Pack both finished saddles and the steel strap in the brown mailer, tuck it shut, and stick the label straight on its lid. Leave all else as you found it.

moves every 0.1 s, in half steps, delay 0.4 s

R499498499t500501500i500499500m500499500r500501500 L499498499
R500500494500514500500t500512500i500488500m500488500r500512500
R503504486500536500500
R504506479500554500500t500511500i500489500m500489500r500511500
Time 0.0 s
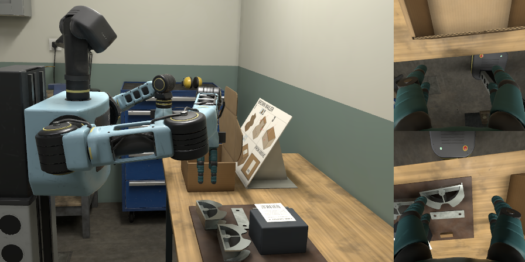C514 R512604544500600500497500600112t519434631i519566631m481566631r481434631e498558469 L473604626500600500503500400112t519566631i519434631m481434631r481566631e408581650

R506506477500562500500t500502501i500496501m500496501r500504501
R506506477500564500500t500514501i500479501m500479501r500521501
R506506477500564500500t500504501i500494501m500494501r500506501
R506506477500564500500t500516500i500476500m500476500r500524500e499496482
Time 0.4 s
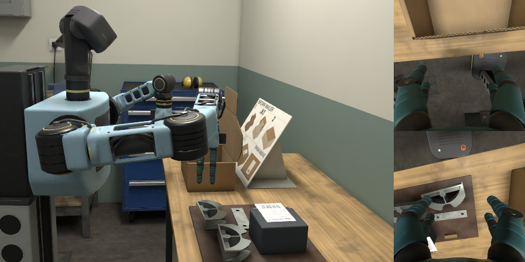C514 R513604542500600500519500598091t519446631i519554632m481554632r481446632e498558467 L473604626500600500503500400112t519566631i519434631m481434631r481566631e408581650

R506506477500564500500t500497499i500504499m500504499r500496499
R507506476500566500500t500495498i500508498m500508498r500492498
R506506477500566500500
R506506477500564500500t500495499
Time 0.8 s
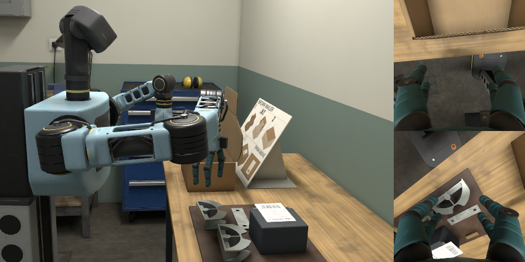C514 R514606539500600500551500586072t519454633i519543633m481543633r481457633e498558464 L473604626500600500503500400112t519566631i519434631m481434631r481566631e408581650

R506506477500564500500i500504499m500504499r500496499
R507506476500564500500
R509506477500564500500e497496483
R506506483500550500500
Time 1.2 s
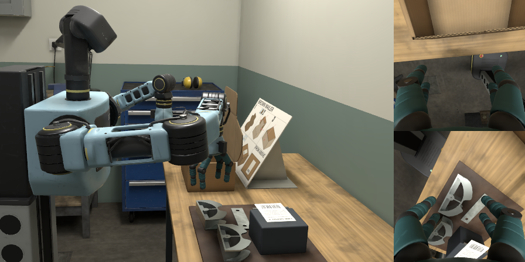C514 R515607535500600500581500559083t519450631i519549631m481549631r481451631e498558461 L473604626500600500503500400112t519566631i519434631m481434631r481566631e408581650

R501502490500530500500
hold
hold
hold
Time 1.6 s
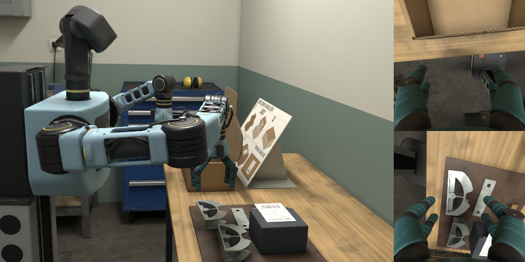C514 R517608531499600500597501525085t519449631i519551631m481551631r481449631e498558458 L473604626500600500503500400112t519566631i519434631m481434631r481566631e408581649

hold
hold
R497498497
R496498496
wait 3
R499526499500500497500
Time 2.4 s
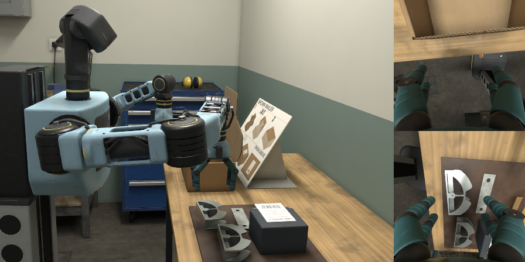C514 R517608531499600500598501520085t519449631i519551631m481551631r481449631e497558457 L473604626500600500503500400112t519566631i519434631m481434631r481566631e408581649

R499552499
R499568499
R499568499
R497564497
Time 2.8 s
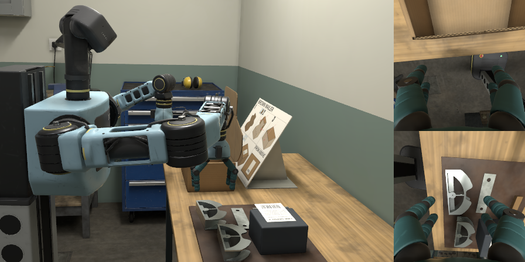C514 R517610531500600500598500520086t519449631i519551631m481551631r481449631e497558457 L473604626500600500503500400112t519566631i519434631m481434631r481566631e408581649

R497562497
R497554497
R499546499
R499530499e500508500
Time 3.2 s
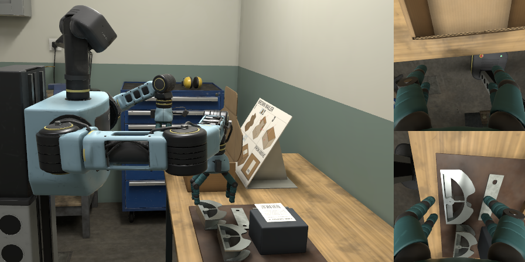C514 R517622531500600500598500520086t519449631i519551631m481551631r481449631e498564457 L473604626500600500503500400112t519566631i519434631m481434631r481566631e408581649

hold
hold
hold
Rt500506500i500494500m500494500r500506500
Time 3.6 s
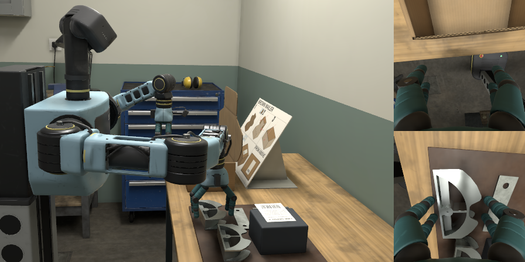C514 R517630531500600500598500520086t519449631i519551631m481551631r481449631e498568457 L473604626500600500503500400112t519566631i519434631m481434631r481566631e408581649

Rt500512500i500488500m500488500r500512500
Rt500512500i500488500m500488500r500512500
Rt500512500i500488500m500488500r500512500
Rt500499500i500488500m500488500r500512500
Ri500499500m500492500r500503500
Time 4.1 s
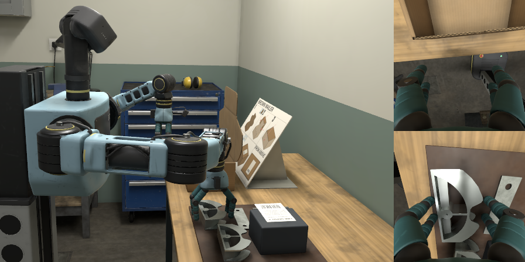C514 R517630531501600500598499520077t519454631i519547631m481547631r481453631e498568457 L473604626500600500503500400112t519566631i519434631m481434631r481566631e408581650

Rt500505500i500494500m500495500r500506500
Rt500511499i500489499m500489499r500514499
R499492499t500515498i500483497m500484497r500520497
R499458499t500512498i500483497m500483497
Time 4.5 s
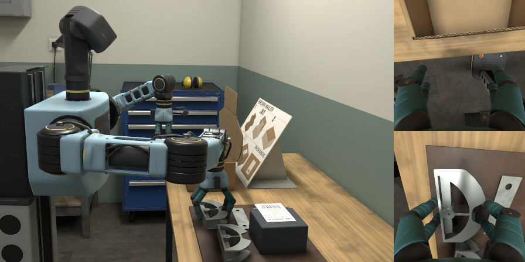C514 R517630531500600500598500520063t519459631i519538631m481537631r481460631e498568457 L473604626500600500503500400112t519566631i519434631m481434631r481566631e408581650

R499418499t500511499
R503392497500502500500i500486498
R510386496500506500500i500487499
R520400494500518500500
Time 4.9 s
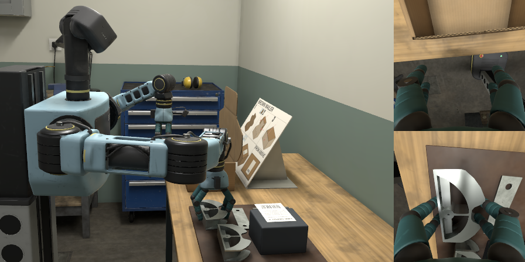C514 R517630531500600500598500520057t519462631i519535631m481535631r481462631e498567457 L473604626500600500503500400112t519566631i519434631m481434631r481566631e408581650

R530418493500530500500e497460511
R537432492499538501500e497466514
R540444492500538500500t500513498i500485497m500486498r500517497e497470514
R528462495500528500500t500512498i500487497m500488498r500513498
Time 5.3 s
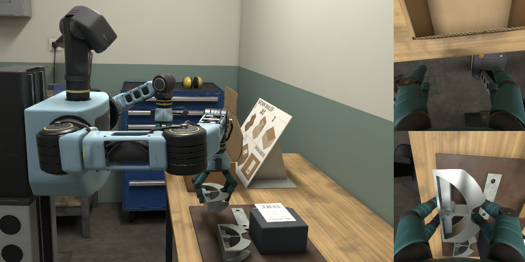C514 R518612530501600500598499518056t519462631i519534630m481534630r481461631e498559457 L473604626500600500503500400112t519566631i519434631m481434631r481566631e408581650

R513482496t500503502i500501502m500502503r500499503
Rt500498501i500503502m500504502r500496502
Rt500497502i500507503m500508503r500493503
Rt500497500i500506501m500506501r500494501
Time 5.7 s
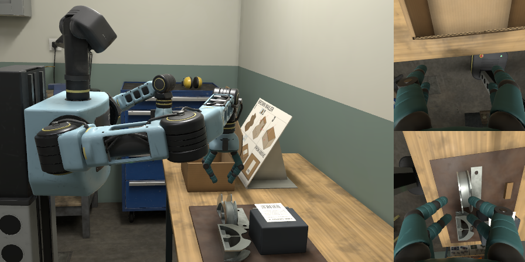C514 R525600530500600500600500496028t519476629i519520629m481519628r481481628e497554459 L473604626500600500503500400112t519566631i519434631m481434631r481566631e408581650

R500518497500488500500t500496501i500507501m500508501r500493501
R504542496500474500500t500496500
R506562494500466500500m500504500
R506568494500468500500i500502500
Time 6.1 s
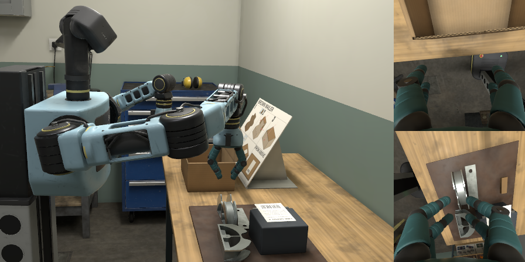C514 R526599529500600500600500493028t519477631i519521630m481521630r481479630e497554459 L473604626500600500503500400112t519566631i519434631m481434631r481566631e408581650

R504564496500478500500
R500558497
R497550497501496496500
R494544497503498492500
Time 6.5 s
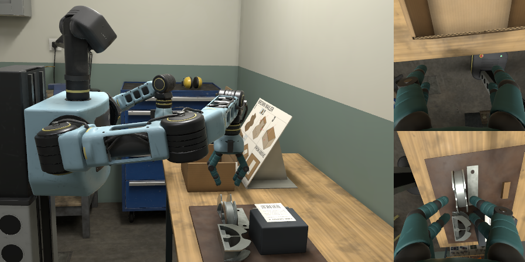C514 R527608529500600500600500509038t519473631i519527631m481527631r481473631e498558459 L473604626500600500503500400112t519566631i519434631m481434631r481566631e408581650

R487530496504500482500
R479514496504500470500e493490467
R472502494506500460500
R469498494506500455500
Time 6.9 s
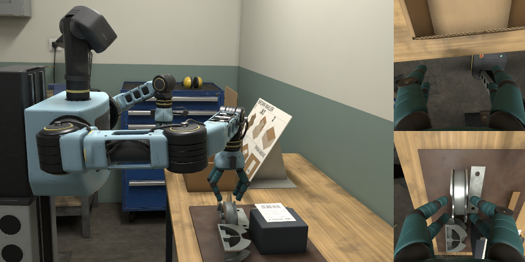C514 R527617529501600500599499514038t519473631i519527631m481527631r481473631e498563458 L473604626500600500503500400112t519566631i519434631m481434631r481566631e408581650

R469500494506500455500
R470502496506500455500
R470504496506500458500
R470504496507500456500
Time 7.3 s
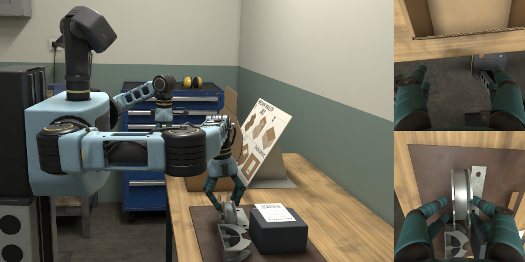C514 R524620528523597503596477514039t519473631i519528631m481528631r481473631e497561451 L473604626500600500503500400112t519566631i519434631m481434631r481566631e408582650

R470508496507500456500
R470510496505500456500e504500513
R477508497504500468500e504500516
hold
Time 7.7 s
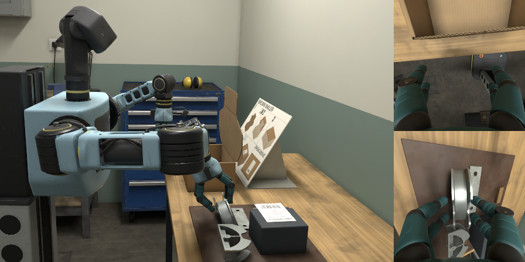C514 R520620528546589506588454513039t519473631i519528631m481528631r481473631e496560448 L473604626500600500503500400112t519566631i519434631m481434631r481566631e408582650

R494502497501500493500
hold
hold
R496498499t500497500i500503500m500503500r500497500
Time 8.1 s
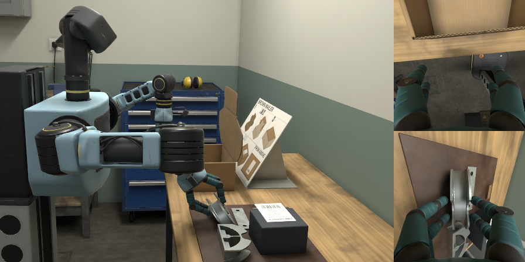C514 R516621527565575509575434511039t519473631i519527631m481528631r481473631e496560450 L473604626500600500503500400112t519566631i519434631m481434631r481566631e408581650

R494498497499500501500t500485500i500515500m500514500r500485500
R493502499499500504500t500477500i500523500m500523500r500477500
R492506497500500508500
R494508497500500514500r500485499
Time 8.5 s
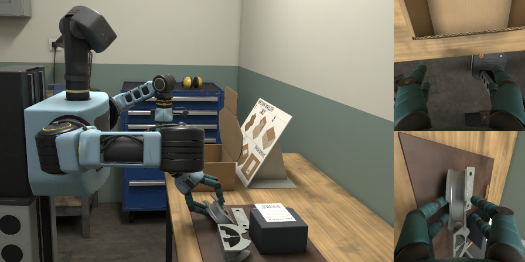C514 R516621527566574510573433511039t519473631i519528631m481528631r481473631e496560450 L473604626500600500503500400112t519566631i519434631m481434631r481566631e408581650

R497510497498500518500r500490499
R497510497496500521500
R496510499497500523500r500498500
R496510499497500523500i500501500r500502500
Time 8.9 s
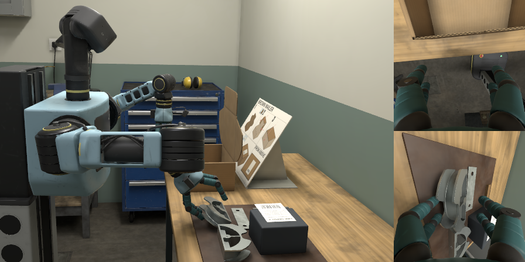C514 R515622527563577509576436511082t519450631i519548631m481548631r481451631e496561450 L473604626500600500503500400112t519566631i519434631m481434631r481566631e408581650

R496508499497500523500r500503500
R494506497497500523500r500503500
R493504499497500523500
R492502497497500523500
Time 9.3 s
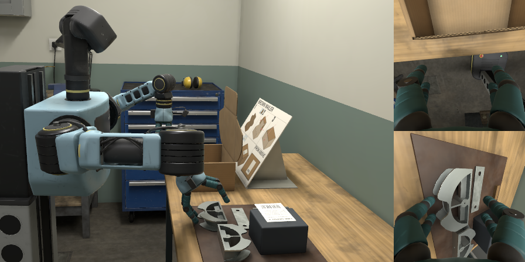C514 R515624527554584507583446512085t519449631i519550631m481550631r481445631e496562449 L473604626500600500503500400112t519566631i519434631m481434631r481566631e408581650

R492502497498500521500e500498503
R494500497498500518500
R499498499500500514500
R499498499500500508500
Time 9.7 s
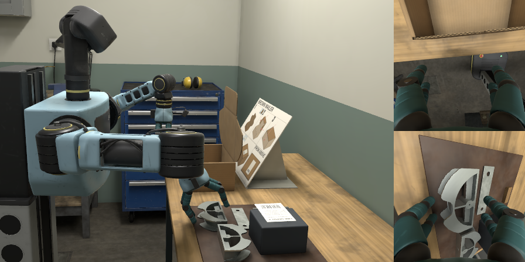C514 R514626527541591505590458513085t519449631i519551631m481550631r481448631e496563449 L473604626500600500503500400112t519566631i519434631m481434631r481566631e408581650

hold
hold
R499498499
hold
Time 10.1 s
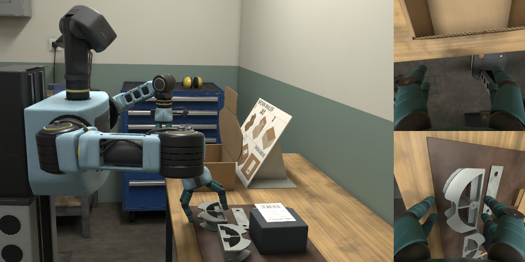C514 R513626527531595504594469514086t519449631i519551631m481550631r481448631e496562449 L473604626500600500503500400112t519566631i519434631m481434631r481566631e408581649

R500500500500500503500
R507502501500500511500
R517504503498502521500
R518508502497504528500
R513514502496504532500
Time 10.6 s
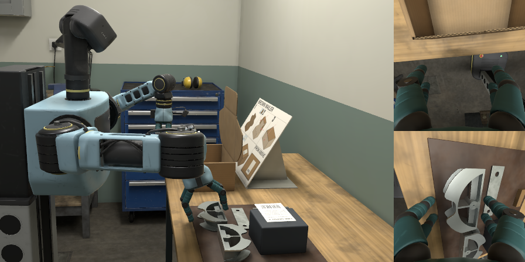C514 R513626527530595504594470514086t519449631i519551631m481550631r481448631e496562449 L473604626500600500503500400112t519566631i519434631m481434631r481566631e408581649

R507518501497502534500
R503518500498502533500
R501512499498502521500
hold
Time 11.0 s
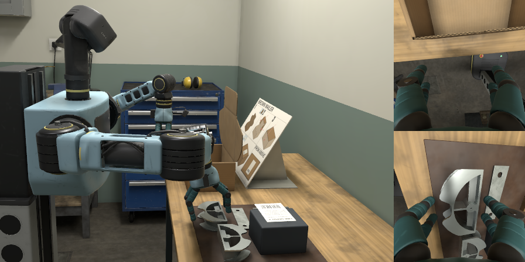C514 R515627527515599502598485512086t519449631i519551631m481550631r481448631e497565451 L473604626500600500503500400112t519566631i519434631m481434631r481566631e408581649

R499500499500500503500
R499500499
hold
Rt500507500i500494500m500494500r500507500
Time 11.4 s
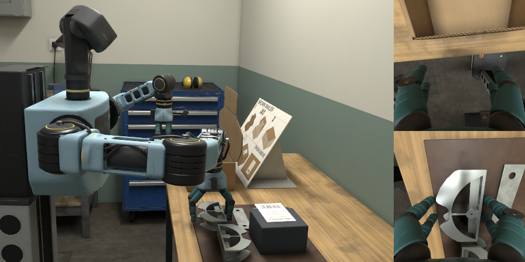C514 R516630528500600500599500512086t519449631i519551631m481550631r481448631e497567454 L473604626500600500503500400112t519566631i519434631m481434631r481566631e408581649

Rt500513500i500488500m500488500r500513500
Rt500513500i500488500m500487500r500513500
Rt500512500i500488500m500488500r500513500
R497498497t500512500i500488500m500501500r500512500
Rt500501500i500499500m500499500r500504500
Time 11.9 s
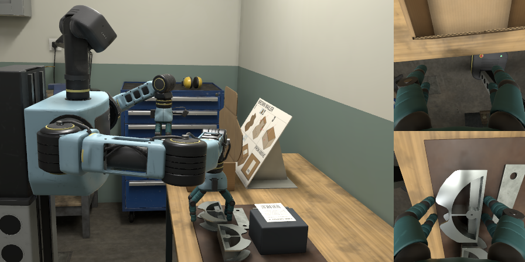C514 R516630528500600500599500512076t519455631i519547631m481546631r481453631e497568454 L473604626500600500503500400112t519566631i519434631m481434631r481566631e408581649

Rt500504500i500491500m500490500r500507500
Rt500507499i500481498m500479498r500513499
Rt500513498i500475496m500474496r500518497
Ri500477496m500477496r500519497
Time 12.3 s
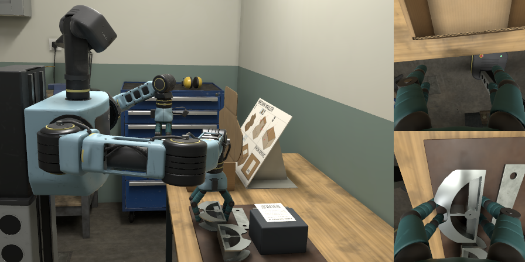C514 R516630528500600500599500512059t519465631i519540631m481541631r481463631e497568453 L473604626500600500503500400112t519566631i519434631m481434631r481566631e408581649

hold
Rm500478496r500517497
Rt500509499i500479496
hold
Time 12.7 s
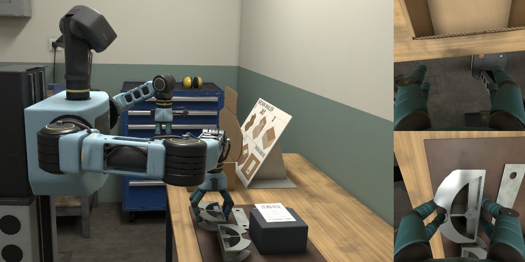C514 R516630528500600500599500512056t518466631i519538632m481538631r481465631e497567453 L473604626500600500503500400112t519566631i519434631m481434631r481566631e408581649

R499496499
R499486499
R499468499
R499436499
R501406499500502500500e499456501
R511390500500508500500e497444506
R524388502500514500500
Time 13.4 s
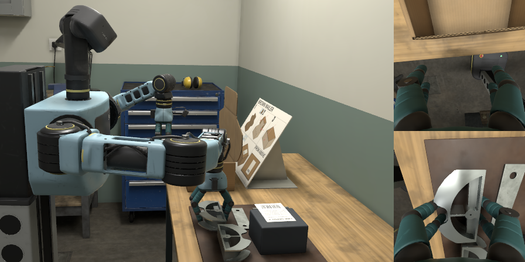C514 R516629527500600500599500512055t518467630i519539631m481538631r481466630e497567453 L473604626500600500503500400112t519566631i519434631m481434631r481566631e408581649

R544396505499526499500
R557410506499532499500
R544440505500526500500
R521470502500514500500
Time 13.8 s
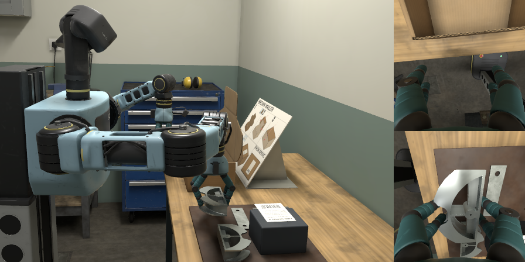C514 R518611528500600501600500508055t518467630i519538631m481538631r481466630e497558454 L473604626500600500503500400112t519566631i519434631m481434631r481566631e408581649

hold
hold
R497498497
hold
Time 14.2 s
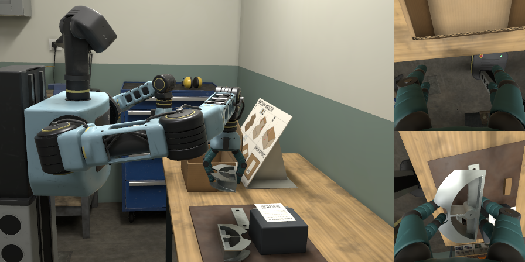C514 R525600529499600500600501493055t518467630i519538631m481538631r481466630e497554458 L473604626500600500503500400112t519566631i519434631m481434631r481566631e408581650

B499505502
B496514506
Rt501509499i499478496r499516498 B494525510
B491534514
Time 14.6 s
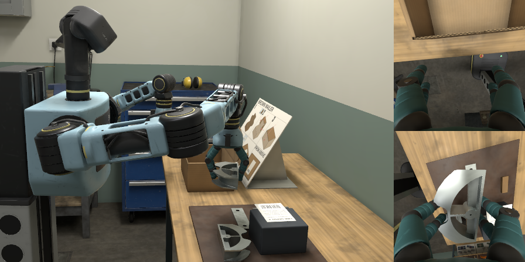C514 R526599529500600500600500492055t518467630i519538631m481538631r481466630e497553459 L473604626500600500503500400112t519566631i519434631m481434631r481566631e408581650

B489543517
B487550519
B486555522
B484558524
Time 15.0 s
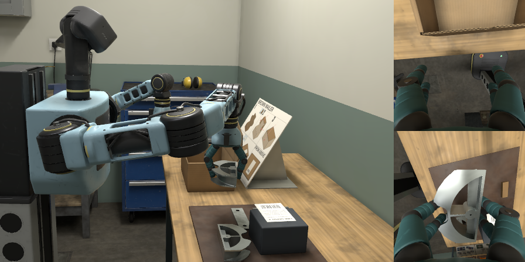C514 R524599538500600500600500494055t518467630i519538631m481538631r481466630e496553470 L469603634500600500505500400112t519566631i519434631m481434631r481566631e402582659

B484560524
B484560524
B484558523
B485554522
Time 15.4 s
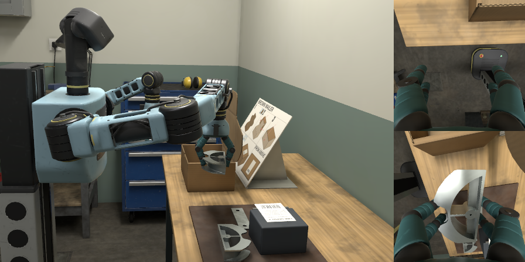C514 R515599571500600500600500501055t519467630i519538631m481538631r481466631e492553499 L453604663500600500512500401112t519566631i519434631m481434631r481566631e386582681

B487549520
B489542517
B492533513
B494524509
